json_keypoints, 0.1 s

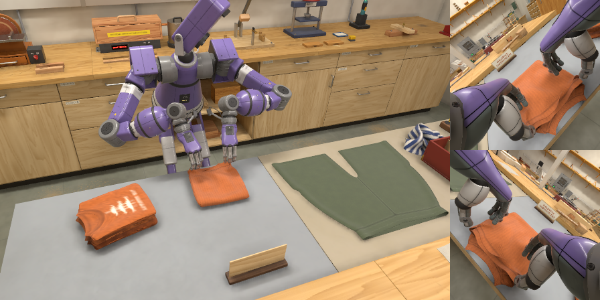R 465 -66 871, 0 0 -100, 97 25 0, 42, tips 15 18 125, 21 75 125, 4 76 125, -13 76 122. L 466 73 872, -1 0 -100, -97 24 1, 42, tips 15 -18 124, 21 -75 125, 4 -75 125, -12 -76 121. Base. Camera 1527 -323 1721, -76 28 -58, 33 94 2
{"right": {"points": [465.2, -65.8, 991.2, 434.6, -74.3, 871.3, 495.0, -58.5, 871.1], "thumb": [15.2, 18.0, 124.5], "index": [20.7, 75.3, 125.3], "middle": [4.1, 75.6, 125.5], "ring": [-12.6, 75.6, 121.7]}, "left": {"points": [467.3, 72.9, 992.1, 435.3, 80.6, 872.6, 495.9, 65.8, 871.7], "thumb": [14.9, -17.9, 124.0], "index": [20.7, -75.3, 125.3], "middle": [3.5, -75.4, 125.1], "ring": [-12.3, -75.7, 121.1]}, "base": [0.0, 0.0, 0.000]}

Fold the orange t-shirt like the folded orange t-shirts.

{"right": {"points": [459.2, -68.4, 976.7, 429.4, -76.0, 856.6, 489.8, -60.8, 856.8], "thumb": [15.1, 17.9, 124.3], "index": [20.7, 75.2, 125.3], "middle": [3.6, 76.0, 125.2], "ring": [-12.7, 75.5, 121.4]}, "left": {"points": [462.8, 73.6, 976.7, 432.3, 80.9, 856.7, 493.0, 66.1, 856.6], "thumb": [15.0, -18.0, 124.0], "index": [20.6, -75.2, 125.3], "middle": [3.1, -75.5, 124.6]}, "base": [0.3, 0.0, 0.000]}
